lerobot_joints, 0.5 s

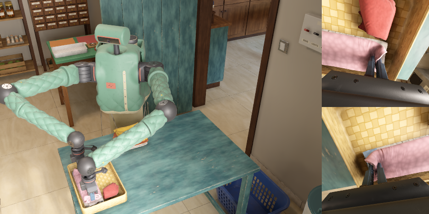R joints 103 40 -112 108 -85 73 -50, 748 -140 45, 0 0 -100, 90 44 1, 11. L joints 95 13 -106 67 100 -78 -12, 943 -45 44, 0 0 -100, 90 43 0, 7. Torso joints 563. Base. Camera 2047 321 1282, -84 -2 -54, -1 100 -1
{"right_j1.pos": 102.8, "right_j2.pos": 39.7, "right_j3.pos": -112.0, "right_j4.pos": 107.6, "right_j5.pos": -85.3, "right_j6.pos": 73.5, "right_j7.pos": -50.4, "right_grip.pos": 10, "left_j1.pos": 95.4, "left_j2.pos": 12.6, "left_j3.pos": -105.6, "left_j4.pos": 67.0, "left_j5.pos": 100.2, "left_j6.pos": -78.4, "left_j7.pos": -11.8, "left_grip.pos": 6, "t1.pos": 562.8, "forward.pos": 0.0, "left.pos": 0.0, "turn_left.pos": 0.0}

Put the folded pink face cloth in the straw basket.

{"right_j1.pos": 103.1, "right_j2.pos": 40.6, "right_j3.pos": -112.0, "right_j4.pos": 109.0, "right_j5.pos": -85.4, "right_j6.pos": 73.7, "right_j7.pos": -50.0, "right_grip.pos": 35, "left_j1.pos": 95.2, "left_j2.pos": 12.2, "left_j3.pos": -105.3, "left_j4.pos": 65.3, "left_j5.pos": 100.3, "left_j6.pos": -79.0, "left_j7.pos": -13.0, "left_grip.pos": 34, "t1.pos": 562.8, "forward.pos": 0.0, "left.pos": 0.0, "turn_left.pos": 0.0}
